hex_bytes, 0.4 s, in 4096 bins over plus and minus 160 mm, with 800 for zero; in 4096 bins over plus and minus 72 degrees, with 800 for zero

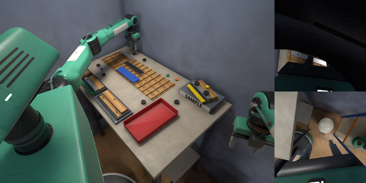R 311 532 261, 0 100 -1, 92 -1 -39, 61. L -80 595 1125, 0 100 0, 77 0 -64, 37. Base. Camera 652, -6 68 73, 100 9 0

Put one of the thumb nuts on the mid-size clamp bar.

8008008008008008007317F78089217FC80B7F1AA0800800800
